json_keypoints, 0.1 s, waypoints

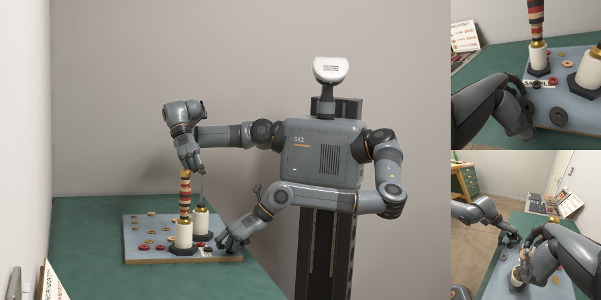R 520 -258 228, -24 35 -91, 90 43 -7, 11, tips 17 27 108, 26 64 109, 6 44 65, -13 42 58. L 591 -116 30, -25 -35 -90, -89 45 7, 28, tips 17 -16 108, 27 -77 109, 6 -44 75, -13 -40 67. Camera 2174 550 648, -90 -40 -18, -41 91 4
{"right": {"points": [548.9, -299.5, 337.0, 506.4, -264.2, 229.4, 534.2, -250.8, 227.2], "thumb": [17.5, 26.8, 107.7], "index": [25.5, 64.1, 109.2], "middle": [5.6, 44.5, 65.3], "ring": [-13.4, 42.0, 58.1]}, "left": {"points": [620.3, -73.8, 138.7, 569.5, -104.9, 31.9, 611.9, -126.4, 28.6], "thumb": [17.2, -16.1, 107.9], "index": [26.7, -76.6, 109.0], "middle": [5.6, -43.8, 75.1], "ring": [-13.1, -40.2, 66.6]}}

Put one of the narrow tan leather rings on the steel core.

{"right": {"points": [548.9, -300.0, 263.2, 510.8, -261.6, 155.6, 528.8, -253.0, 154.2], "thumb": [18.0, 28.9, 106.7], "index": [25.5, 59.7, 107.4], "middle": [5.6, 44.4, 65.4], "ring": [-13.6, 42.0, 58.2]}, "left": {"points": [620.1, -73.9, 138.7, 569.0, -105.5, 32.1, 611.6, -126.8, 28.7], "thumb": [17.4, -15.4, 108.0], "index": [26.3, -76.4, 108.9], "middle": [5.6, -43.9, 75.4], "ring": [-13.1, -40.2, 66.7]}}
